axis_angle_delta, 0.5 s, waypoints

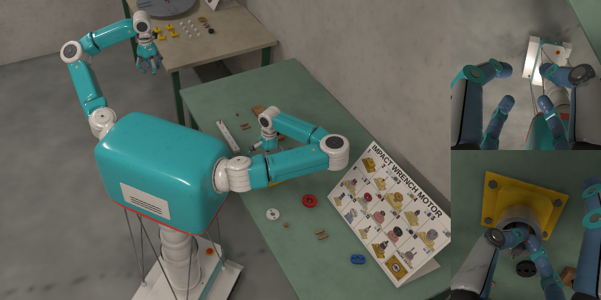R 338 -265 102, -2 -1 -100, 94 35 -2, 0, tips 0 -6 123, 76 0 122, 0 6 123, -75 0 122. L 401 299 331, 0 -1 -100, 82 -57 1, 43, tips 0 28 123, 28 0 123, 0 -28 123, -29 0 123. Base. Camera -716 -613 1329, 61 31 -73, 44 -90 -2

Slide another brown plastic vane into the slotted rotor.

right position: 0.0 0.0 0.0; gripper: 0.9; thumb: 0.0 -0.5 0.0; index: 0.0 0.0 0.0; middle: 0.0 0.6 0.0; ring: -0.1 0.0 0.0
left position: 0.0 0.0 0.0; gripper: 4.4; thumb: 0.0 0.0 0.0; index: 0.0 0.0 0.0; middle: 0.0 0.0 0.0; ring: -0.1 0.0 0.0
base: 0.0 0.0 0.0
